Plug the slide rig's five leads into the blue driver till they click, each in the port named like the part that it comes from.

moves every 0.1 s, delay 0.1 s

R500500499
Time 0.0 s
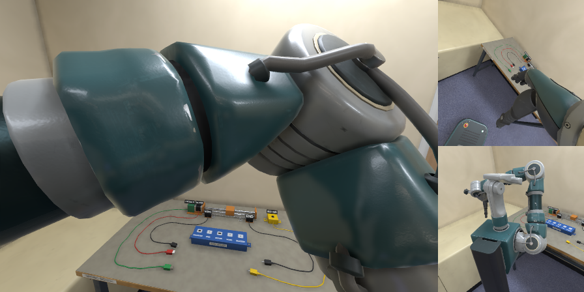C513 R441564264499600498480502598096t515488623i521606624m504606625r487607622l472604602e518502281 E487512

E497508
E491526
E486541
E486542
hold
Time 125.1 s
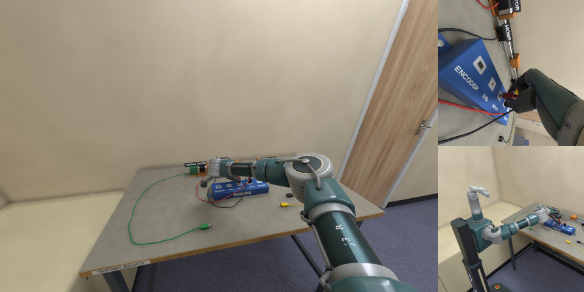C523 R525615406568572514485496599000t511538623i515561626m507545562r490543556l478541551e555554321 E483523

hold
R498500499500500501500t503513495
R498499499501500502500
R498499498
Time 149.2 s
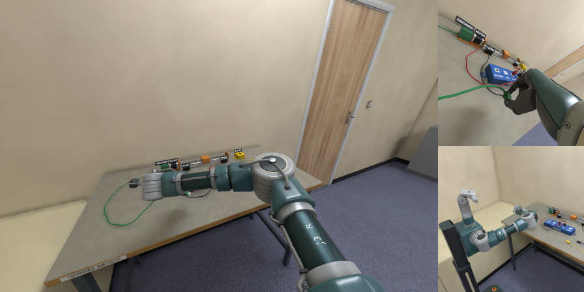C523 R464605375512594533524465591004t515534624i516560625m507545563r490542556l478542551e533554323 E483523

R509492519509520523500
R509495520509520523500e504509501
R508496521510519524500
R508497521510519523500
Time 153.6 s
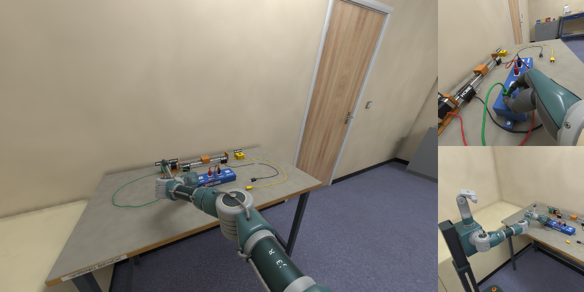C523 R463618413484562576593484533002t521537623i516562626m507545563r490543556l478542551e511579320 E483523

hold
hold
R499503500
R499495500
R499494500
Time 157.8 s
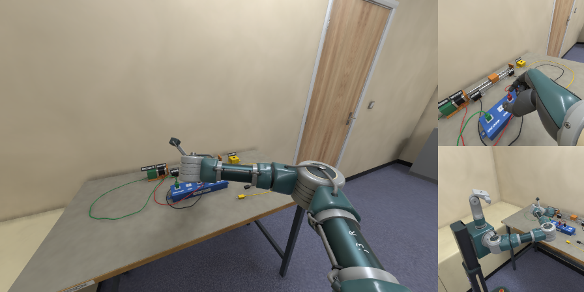C523 R472585386451569553564487576016t516525625i515569625m506543574r490540566l479539560e559559321 E483523

B528461500
B522470500
B514480501
B506491500
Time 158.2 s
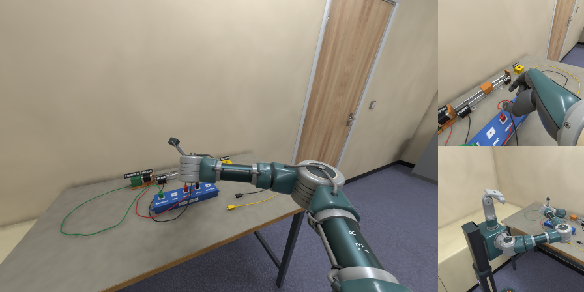C523 R471585385451569553564487576016t516525625i515569625m506543574r490540566l479539560e557558319 E483523

hold
hold
hold
hold
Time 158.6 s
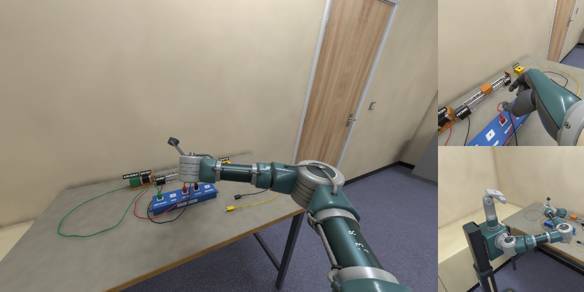C523 R472584386451569554564486576016t516525625i515569625m506543574r490540566l479539560e559558321 E483523

hold
hold
hold
hold
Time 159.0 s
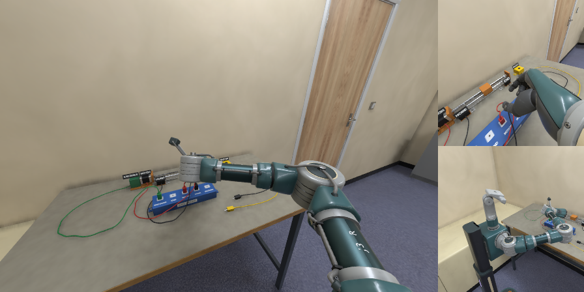C523 R472585386451569553564487576016t516525625i515569625m506543574r490540566l479539560e559559321 E483523

R505501500500497500500
R512504502499494500500
R522508503499490500500
R529511504499485499500
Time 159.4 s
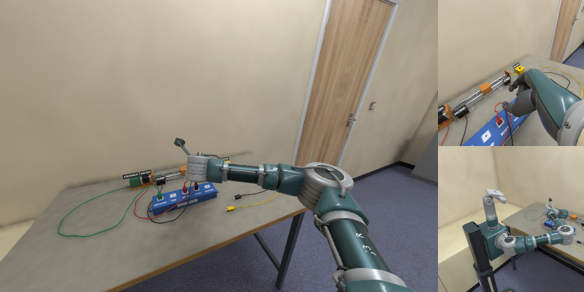C523 R477587387447570548557487581016t516525625i515569625m506543574r490540566l479539560e567560319 E483523

R539515507498480499500e550506478
R545517509497477499500
R547517509497476499500
R546516509497476499500
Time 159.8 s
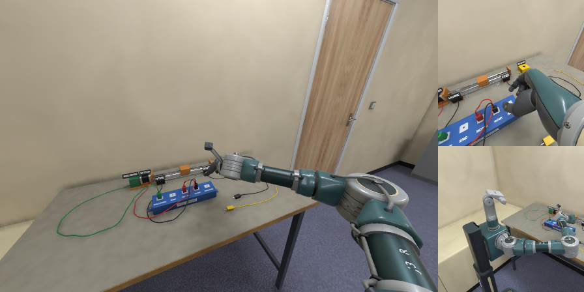C523 R494594390437573527529490595016t516525625i515569625m506543574r490540566l479539560e587562308 E483523

R541515508498479499500
R536512508499482500500
R532511508499484499500
R532512508498484499500
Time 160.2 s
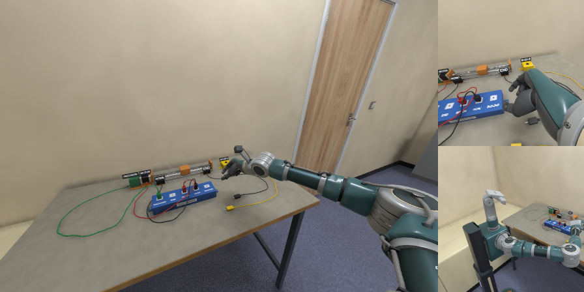C523 R510600393433574506501494600016t516525625i515569625m506543574r490540566l479539560e596564301 E483523

R533513507498483499500e500521499
R534515507498482499500e495527503
R533518506498481499500
R529521505498480499500
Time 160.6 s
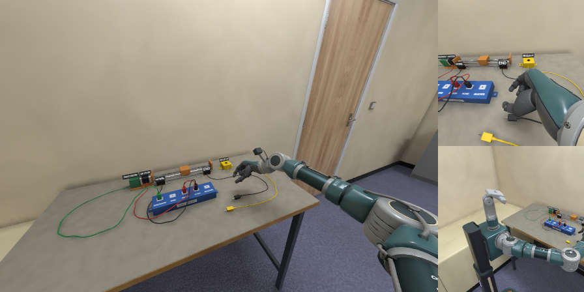C523 R525608396435574485476498597016t516525625i515569625m506543574r490540566l479539560e594574302 E483523

R522520503499481499500
R514518501499485499500
R507514499500490499500
R501510498500494500500
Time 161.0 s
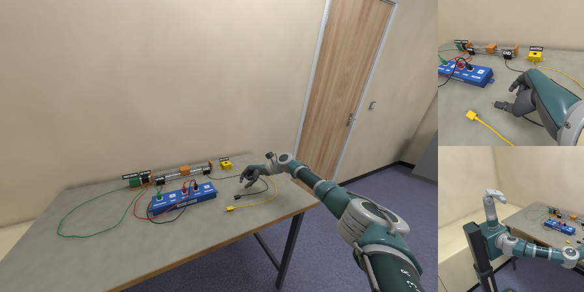C523 R532615396440574471456500590016t516525625i515569625m506543574r490540566l479539560e587578307 E483523

R498506498500497500500
R498502498
hold
hold
hold
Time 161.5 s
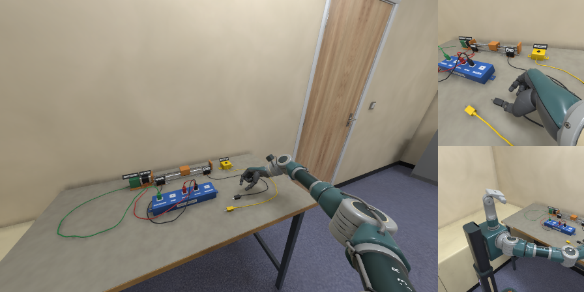C523 R532618396441574468452500588016t516525625i515569625m506543574r490540566l479539560e584579309 E483523

hold
R497503496500501499500
R494508493500503499500
R491513490500505500500
R489517488500505500500
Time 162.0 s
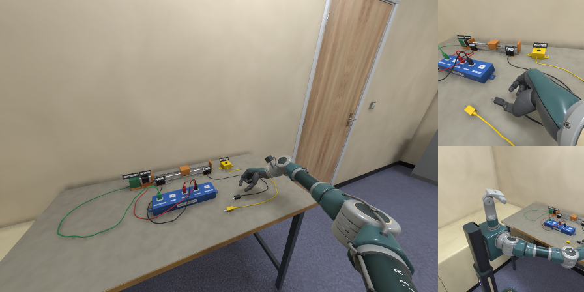C523 R531620395441575470455500589016t516525625i515569625m506543574r490540566l479539560e587581306 E483523

R488517489500504500500
R488515491
R491510494500501500500
R494506496
